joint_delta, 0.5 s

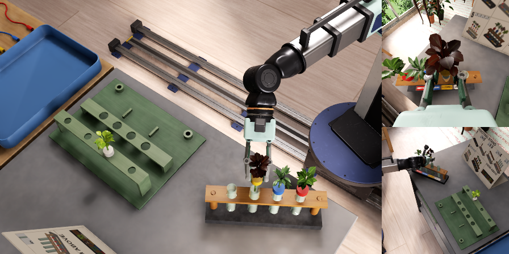R joints -4 88 79 81 48 -56 115, 781 195 209, 49 66 -57, 80 -60 0, 27. Torso joints 690. Base. Camera 1137 563 1164, -26 -50 -83, -85 53 -5

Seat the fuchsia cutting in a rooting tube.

R500461501501520525465473
